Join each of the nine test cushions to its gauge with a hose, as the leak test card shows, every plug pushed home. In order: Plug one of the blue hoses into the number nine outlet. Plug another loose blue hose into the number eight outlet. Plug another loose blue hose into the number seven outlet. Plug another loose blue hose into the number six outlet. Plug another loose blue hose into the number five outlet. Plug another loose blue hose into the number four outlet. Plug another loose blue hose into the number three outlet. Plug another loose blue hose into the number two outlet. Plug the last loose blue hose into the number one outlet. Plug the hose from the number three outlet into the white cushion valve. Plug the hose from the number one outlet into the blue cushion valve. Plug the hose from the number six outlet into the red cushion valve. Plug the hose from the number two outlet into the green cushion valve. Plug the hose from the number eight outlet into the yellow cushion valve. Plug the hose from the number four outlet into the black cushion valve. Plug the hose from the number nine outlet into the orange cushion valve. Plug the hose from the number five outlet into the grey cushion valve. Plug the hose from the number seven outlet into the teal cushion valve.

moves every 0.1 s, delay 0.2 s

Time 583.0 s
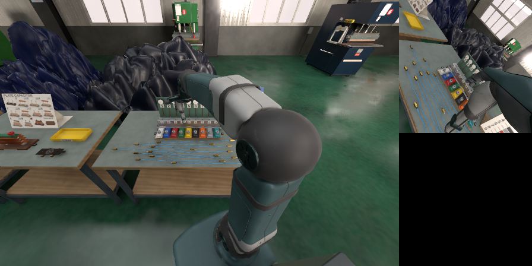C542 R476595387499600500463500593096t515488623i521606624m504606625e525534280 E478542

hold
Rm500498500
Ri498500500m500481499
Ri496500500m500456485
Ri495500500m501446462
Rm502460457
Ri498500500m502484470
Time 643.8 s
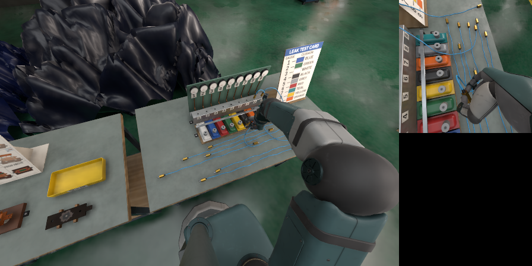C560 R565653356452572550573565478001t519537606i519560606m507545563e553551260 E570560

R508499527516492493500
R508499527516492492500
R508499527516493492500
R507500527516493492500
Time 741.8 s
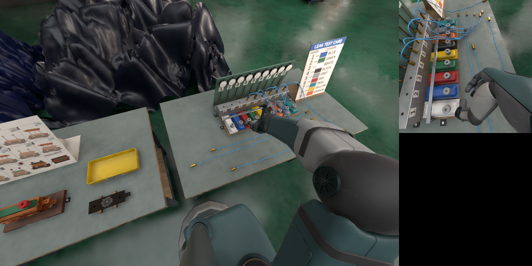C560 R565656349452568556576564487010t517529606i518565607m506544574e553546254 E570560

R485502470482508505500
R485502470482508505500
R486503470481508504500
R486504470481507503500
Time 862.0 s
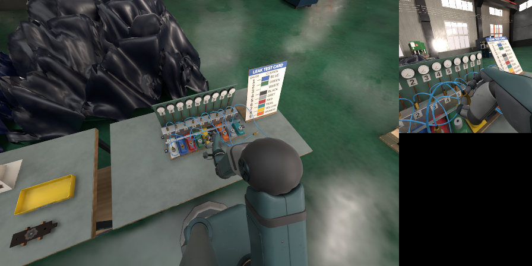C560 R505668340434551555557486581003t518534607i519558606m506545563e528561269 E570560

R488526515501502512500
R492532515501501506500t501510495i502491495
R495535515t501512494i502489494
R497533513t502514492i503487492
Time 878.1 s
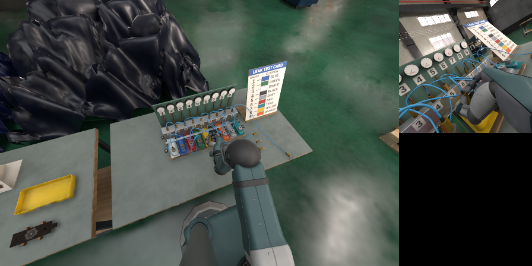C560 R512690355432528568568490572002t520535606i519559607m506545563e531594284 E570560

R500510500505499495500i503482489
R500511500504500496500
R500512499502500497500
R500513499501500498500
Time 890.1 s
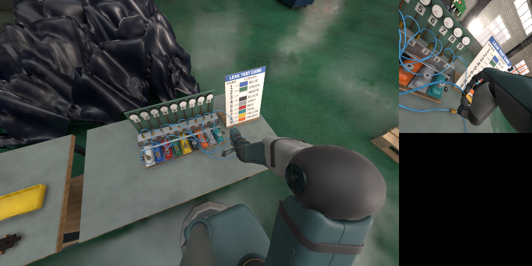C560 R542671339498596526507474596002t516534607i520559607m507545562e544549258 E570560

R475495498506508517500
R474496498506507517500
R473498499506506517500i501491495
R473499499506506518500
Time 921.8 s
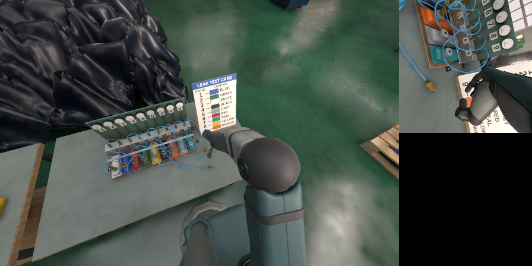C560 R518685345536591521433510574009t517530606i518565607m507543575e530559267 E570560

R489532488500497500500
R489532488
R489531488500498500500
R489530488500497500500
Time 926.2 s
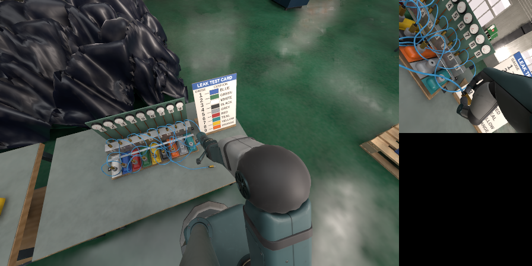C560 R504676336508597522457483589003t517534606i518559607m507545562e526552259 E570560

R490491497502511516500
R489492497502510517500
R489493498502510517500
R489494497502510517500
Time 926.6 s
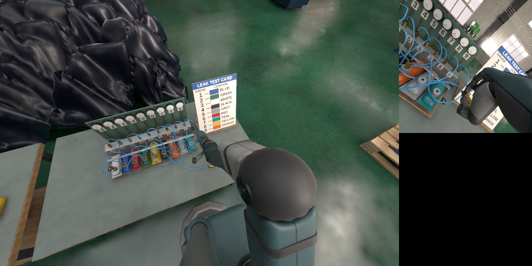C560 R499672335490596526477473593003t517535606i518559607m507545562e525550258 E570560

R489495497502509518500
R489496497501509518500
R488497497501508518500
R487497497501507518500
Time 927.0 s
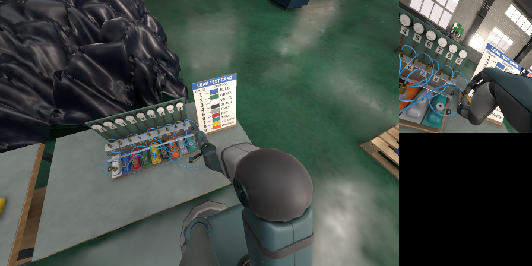C560 R494669335470590531498467594003t517535606i518559607m507545562e524551258 E570560

R487498496501507519500
R487500496501507519500
R487500497501506519500
R487500497500505519500
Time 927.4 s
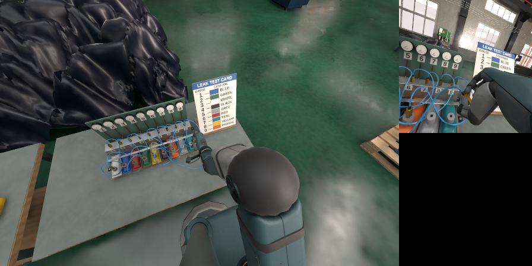C560 R487668333449577537519468593002t517535606i518559607m507545562e521554261 E570560

R487500497500505520500
R487502497500505520500
R486503498500504520500
R486504498499503519500
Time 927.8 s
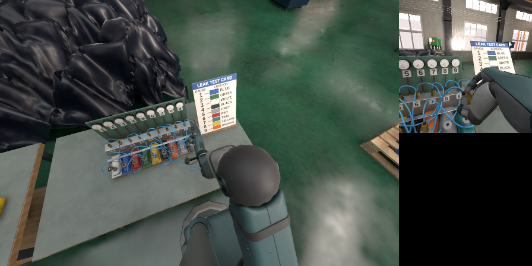C560 R482667333434563541532474591002t517535606i518559607m507545562e518560264 E570560

R485508500499503519500
R485512502499502520500
R485522506499501516500
R487531510499501511500
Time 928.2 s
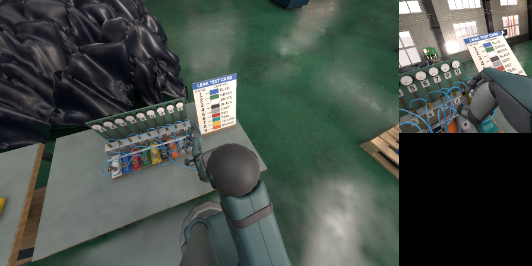C560 R474670333419540543542488590002t517535606i518559607m507545562e512568269 E570560

R489536513t502511495i502491496
R492535514500500502500t502513493i502489495
R495524509t503515491i503487493
R499511504t503517490i503485492
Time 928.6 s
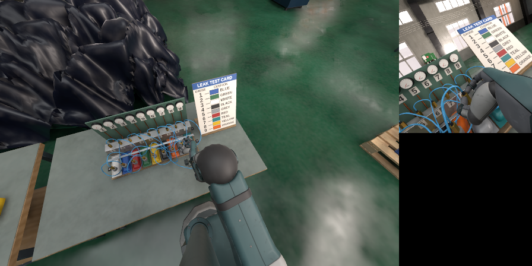C560 R470681337416532543544493590002t517535606i519559607m507545562e508584275 E570560

Rt503517490i500486491
Rt504513494i497490494
Rt504510495i502492496
Ri501492496
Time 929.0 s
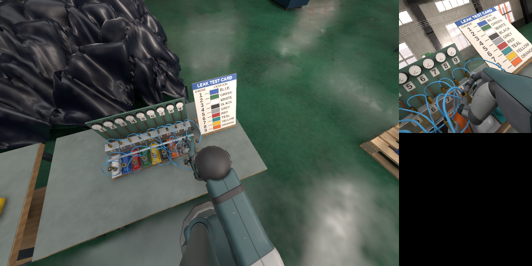C560 R469686339416532544544493590002t516535606i518559607m507545562e508587276 E570560

hold
hold
hold
hold
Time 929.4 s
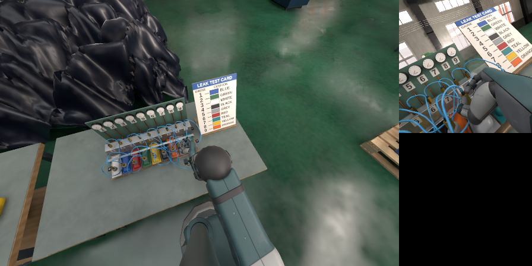C560 R469686339416532544544493590002t518535607i518559607m507545562e508587276 E570560

R501503499501500502500
R501507499502501503500
R501508500502500502500
R501506500501500501500
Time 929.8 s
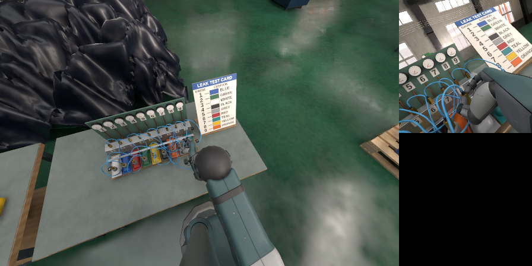C560 R469687339416530544544493589002t518535607i518559607m507545562e508589276 E570560

R500505499
R500505499
R500504500
Rt501511494i502491495
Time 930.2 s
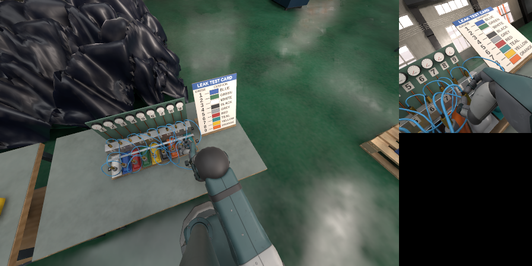C560 R469689339415528545544492589002t518535607i518559607m507545562e507592277 E570560

Rt501513493i502489494
Rt501515491i503487492
R501501499500500500500t501518489i503484490
R501504499504500498500t502520488i504483489
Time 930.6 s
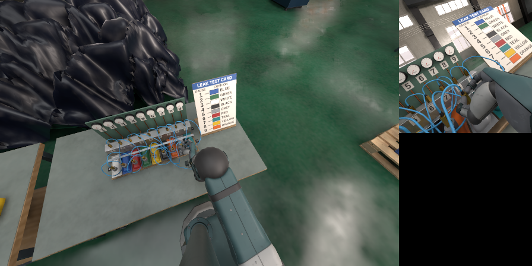C560 R469690339415528545544492589002t519535607i518559607m507545562e507593277 E570560

R501506500507499496500t502521487i503482488
R501509500506499496500
R501511499505500498500
R501512498503500499500
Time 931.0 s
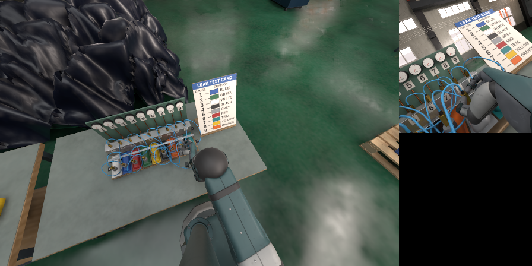C560 R469691339416528546543485589002t520535607i518559607m507545562e507596278 E570560

R500514498502500498500
R500512499
hold
hold
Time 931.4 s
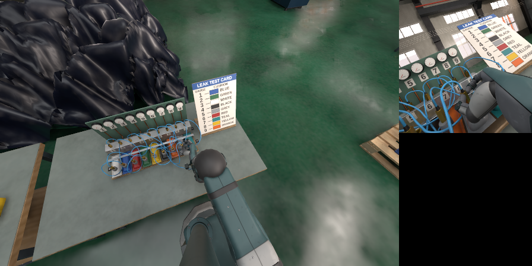C560 R469693339416527547543479588001t523536606i518559607m507545562e507600279 E570560

R500504499
R500500499t498515491i503486493
R500500499500500500500t499505497i501495498
Rt500499500i500501500
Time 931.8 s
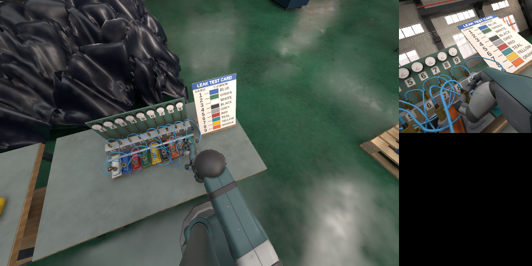C560 R469693339416528547543480588001t523536606i518559607m507545562e507599279 E570560

R500501500t501496501i500503500
Rt501495501i500504499
Rt497493500i499505500m500499505
Rt496495500i499504501m500498507
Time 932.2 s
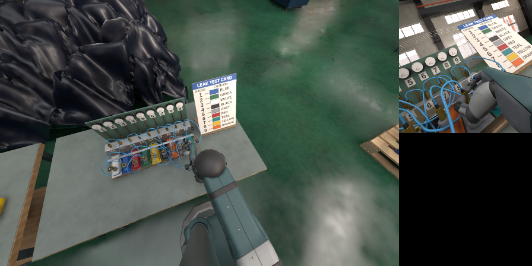C560 R469693339416528547543480588006t523533607i518563607m507545562e507600278 E570560

Rt496497500m500499508
R502499499t497499500i500500501m500500506
R513495492500502500500m500500505
R526488485500503500500
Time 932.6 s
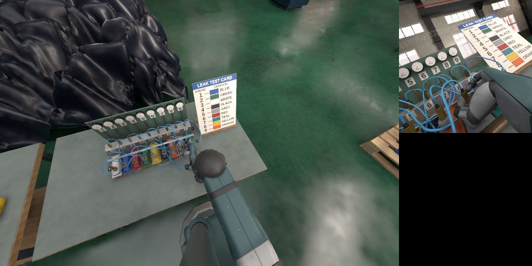C560 R469693339416528547543480588012t519528607i517567608m507543570e507600278 E570560

R534477483500505498500
R537469485500505495500t500501499i500499499
R540472490500506490500t500503499i500497499m500500499
R542480496499506485500t500501500i500499500m499500500
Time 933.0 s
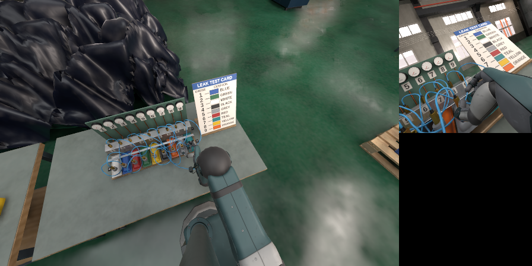C560 R482685333420531552547478585012t518528607i517566608m507543574e513589278 E570560

R542486500498506482500t500503499i500497499m500500499
R542490502497505481500t500499500i500500501m500500501
R542492502497505481500t500499500
R542492503497504481500
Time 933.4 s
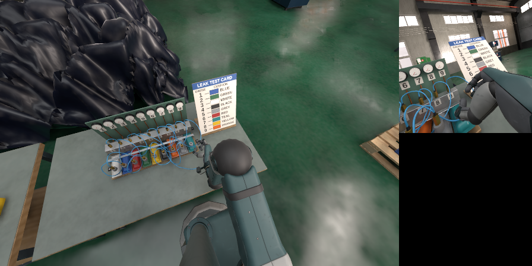C560 R498679332432547557548470582008t518530606i518564607m506543573e523576277 E570560

R542493503496504481500
R543494503495504481500
R544495504494503481500
R544496504493503481500
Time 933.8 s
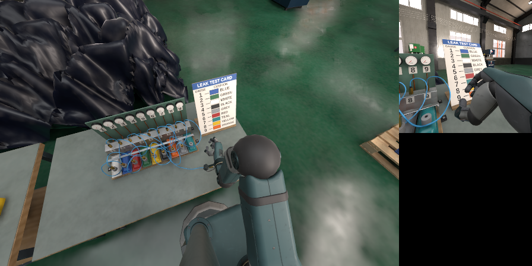C560 R516677333451566557544462581010t518529606i518564608m506543574e533566273 E570560

R545497504492502481500
R546498503492502482500
R547498504491501482500
R547498504490500482500
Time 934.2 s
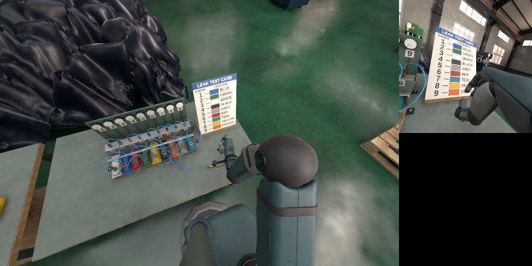C560 R534676334473582551535459584010t518529606i518564608m506543574e543559268 E570560

R548498504490499482500
R549499504489499483500
R550499505489498484500
R550499504488497484500
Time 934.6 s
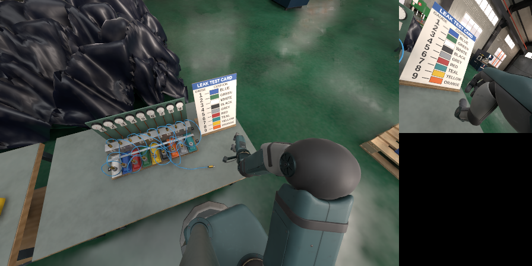C560 R554676336495592539525463590010t518529606i518564608m506543574e551554263 E570560

R550500504487496485500
R551501505487496486500
R552504505487495486500
R553507504486494487500
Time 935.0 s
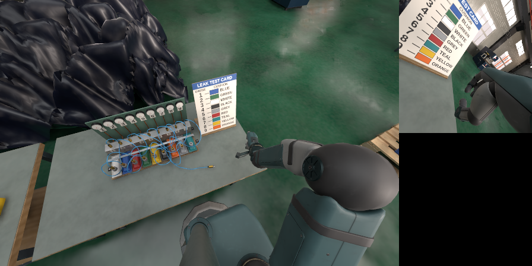C560 R575677337514596522514476596010t518529606i518564608m506543574e558553261 E570560

R553510504486493488500
R553512504486492488500
R553515504486491489500
R550516503487491491500
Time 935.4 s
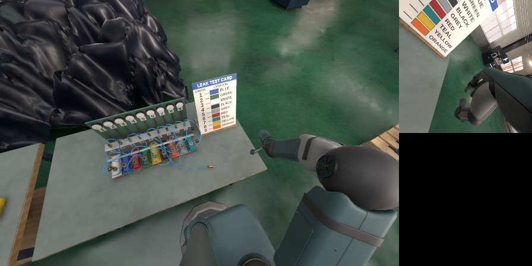C560 R597680339531595506502494600010t518529606i518564608m506543574e567558262 E570560

R533510502492495495500
R514503500497498498500
hold
hold
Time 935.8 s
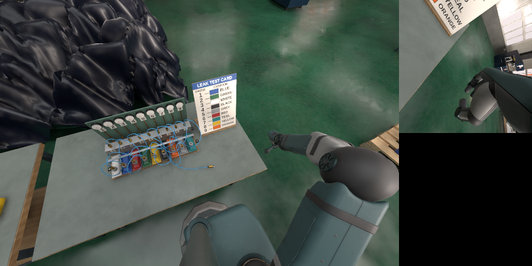C560 R613685340540591495492509599010t518529606i518564608m506543574e573564264 E570560

hold
hold
B498500500
B491500500
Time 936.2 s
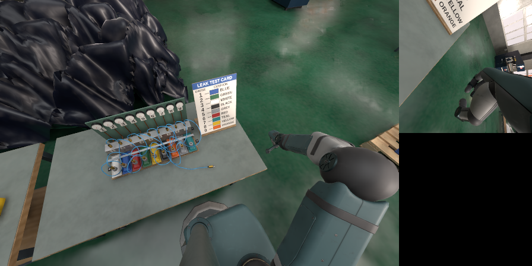C560 R613685339541591495492509599010t518529606i518564608m506543574e573564264 E570560

B480500500
B468500500
B458500500
B450500500
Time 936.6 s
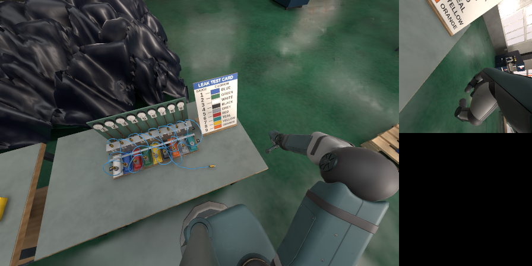C560 R613685339540591495492509599010t518529606i518564608m506543574e571564264 E570560

B443500500
B436500501
B432500501
B429500500
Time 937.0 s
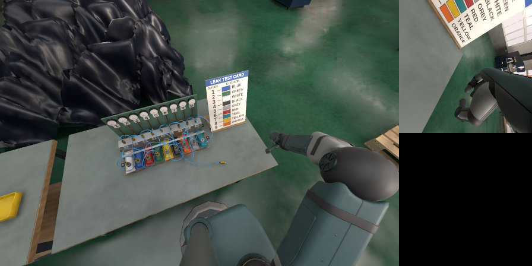C560 R613685339541591495492509599010t518529606i518564608m506543574e569564263 E570560

B429500500
B430500500
B434500500
B439500500
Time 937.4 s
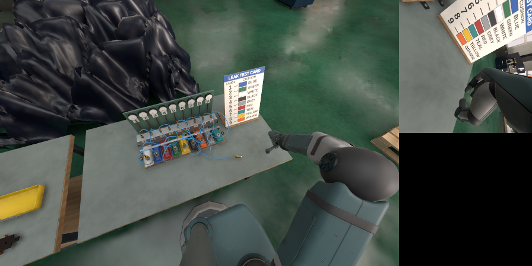C560 R614685339541591495492509599010t518529606i518564608m506543574e573564265 E570560

B445500500
B453500501
B462500501
B472500500
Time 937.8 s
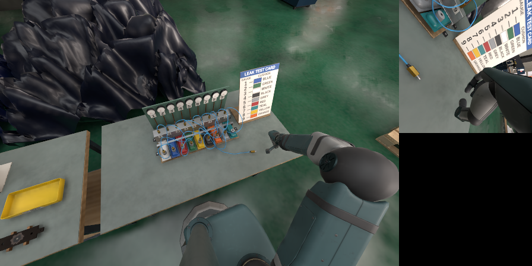C560 R614685339541591495492509599010t518529606i518564608m506543574e571564264 E570560

B483500500
hold
hold
hold
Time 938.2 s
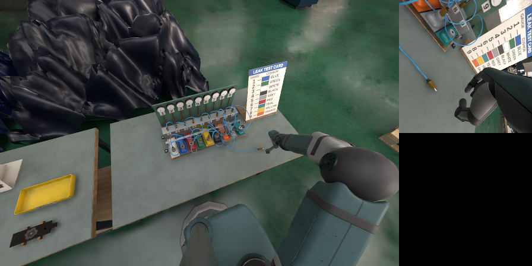C560 R614685339541591495492509599010t518529606i518564608m506543574e574564265 E570560

hold
hold
hold
R494513500500499500500
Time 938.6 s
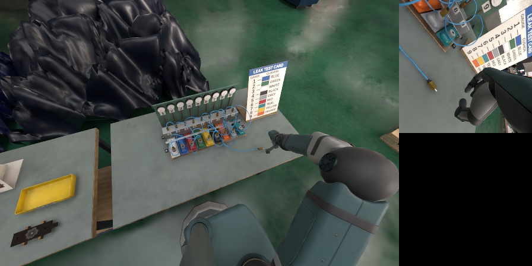C560 R614685339541591495492509599010t518529606i518564608m506543574e573564265 E570560

R488525499500498500500
R484532498500497500500
R484531499500497500500
R484531499500497500500
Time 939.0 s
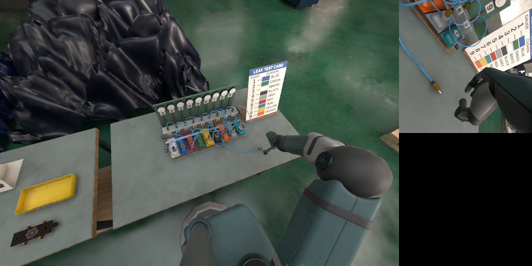C560 R611691339541591495490509599010t518529606i518564608m506543574e573569268 E570560

R485531499500497500500
R488528499
R491523499
R495518499
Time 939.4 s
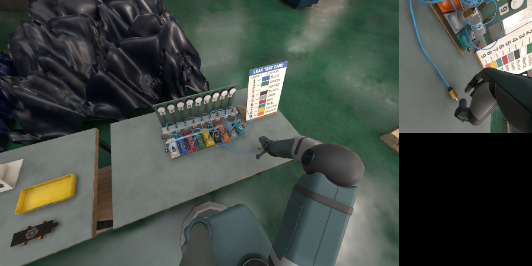C560 R604704339541591496486510599010t518529606i518564608m506543574e573577273 E570560

R498514500
R499512500
R499514499t500505500i500496501
R499514498499499500500
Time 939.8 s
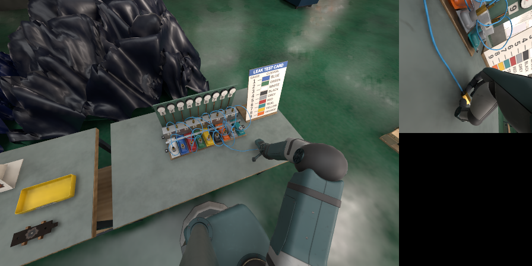C560 R603711340541591498486508599009t518529606i518562606m506543574e573581275 E570560

Ri500498503
Rt501503499i500500502m500500499
Rt502511495i501494498m500500497
Rt503518490i503488494
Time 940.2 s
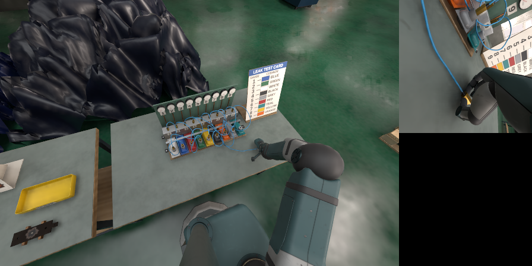C560 R603711341541591499486507599004t517531606i519558605m506543574e573582276 E570560

R501513494t503519489i503486493m500500497
Rt503519490i503485494m500500497
R501512494m500500497
R501509494m500500497
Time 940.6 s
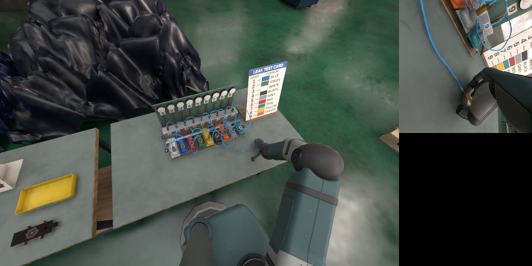C560 R602711341541591499486507599002t518534605i519559604m507543571e573582276 E570560

R502505495
R502501495i503484493m500500497
R503496495
R503484496t501519489i503482491m500500497
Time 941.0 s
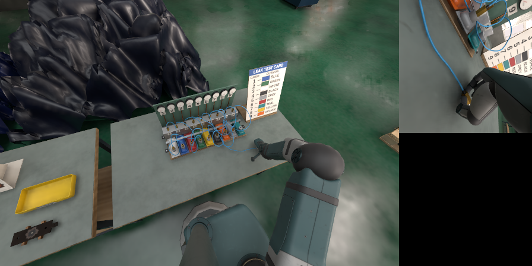C560 R602711340541591499486508599001t519535605i519559605m507543567e572581275 E570560

R503470499t501518490i503484491m500501498
R501463499t501514492i502487493m500501498
R501463500t501510495i501491496m500501498
R501464500t500508496i500492496m500501498
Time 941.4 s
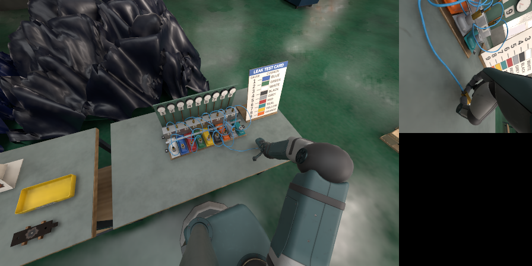C560 R602700339541591498486509599002t518535606i520558607m507544564e571572271 E570560

R501466500m500501499
R501478499t501509495
hold
hold
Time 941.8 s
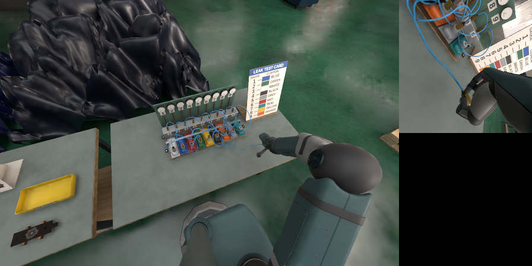C560 R603688339541591498486509599003t518534607i518558607m507545562e569563266 E570560

hold
hold
hold
R497492503504506504500
R494484505508511507500
